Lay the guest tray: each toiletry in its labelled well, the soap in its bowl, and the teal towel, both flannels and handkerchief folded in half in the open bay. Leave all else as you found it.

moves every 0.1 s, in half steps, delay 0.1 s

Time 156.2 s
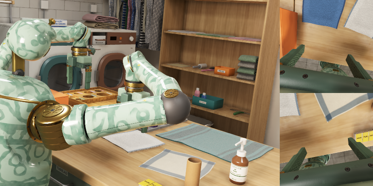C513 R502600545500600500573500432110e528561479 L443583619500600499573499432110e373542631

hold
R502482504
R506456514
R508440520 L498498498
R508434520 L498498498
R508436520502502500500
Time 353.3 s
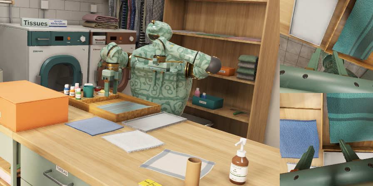C513 R473608687500600501546499589066e464565757 L534598721501600500416501554030e601562710

R494498510 B502504500
R492498508e482508508 B502505500
R492498510 B502505501
R492500512 B502506501
R488500512500502500500 B503506501
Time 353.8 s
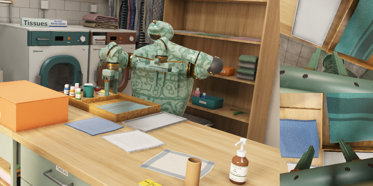C513 R474607687500600501546499589066e461566757 L536598719500600500415500553030e603562708

R486498512 B503507501
R488498514 B504507501
R488500516 B504508500
R486498516 B504509501
R484500516 B504509501
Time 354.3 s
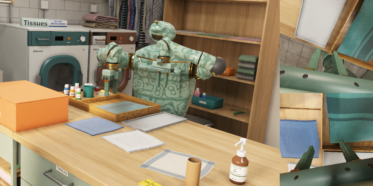C513 R473608687500600500546500589066e457567756 L539598716501600500415501553030e607562706

R484498518 B504510501
R484498520 B504510501
R482498520 B504510501
R482500520500502500500 B505511502
R480500522 B505512502
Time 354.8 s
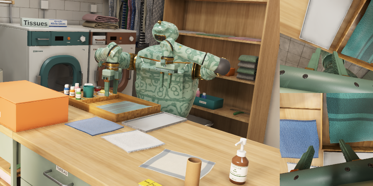C513 R473608687500600500546500589066e454567755 L544598712500600500415500553030e611562702

R480500520 B506512501
R478498522 B506512501
R476498524 B506512502
R478498524 B505513502
R480498524 B506513502
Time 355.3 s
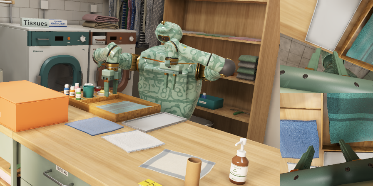C513 R473608687500600500546500589066e451568754 L549598706501600500415501552030e617562697

R478498524 B506514501
R476500524500502500500 B506514501
R474500526 B506514501
R476498528 B507514502
R474498528 B507515502
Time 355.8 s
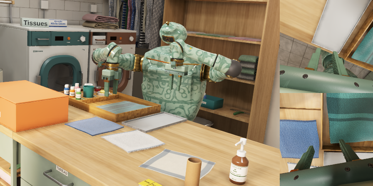C513 R473608687500600500546500589066e450568754 L556598701500600500415500552030e623562692

R474500528e474508526 B507516502
R474500528e476512522 B507516502
R474498528502502500500e478506524 B507516502
R472498528 B507516502
R472498530 B507516502
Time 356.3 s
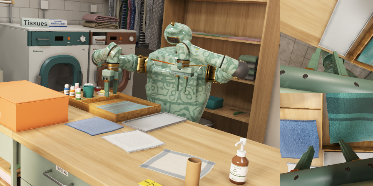C513 R473608687500600500547499589066e450570753 L563598694501600500414500551030e630562686

R472500530 B507516502
R472500528 B507516502
R472498530 B508516502
R472498530500502500500 B508516502
R472498530 B508517502
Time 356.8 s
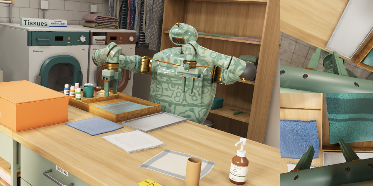C513 R473608687500600501546499589066e451570754 L570598688500600500414500551030e637562680

R472498530 B507517502
R474498528 B507517502
R472500530 B507517502
R470500530500502500500 B508517502
R472498530 B508516502
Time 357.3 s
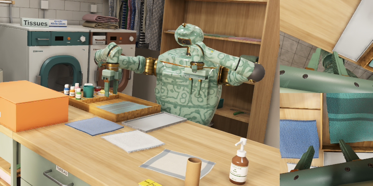C513 R473608687500600500546499589066e454570754 L578598681501600500413501550030e645562673

R472498530 B508516502
R472500530 B507516502
R472500530 B507517502
R472498528500502500500 B507517502
R474498528 B507516502
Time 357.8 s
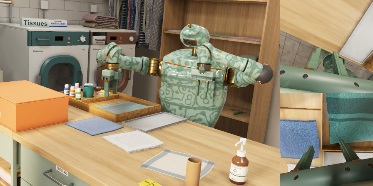C513 R473608687500600500546499589066e457571755 L586598674501600500413501549030e653562667

R474500528 B507515502
R472500530 B507516502
R474498528 B507516502
R476498528 B507516502
R474498526500502500500 B507515502
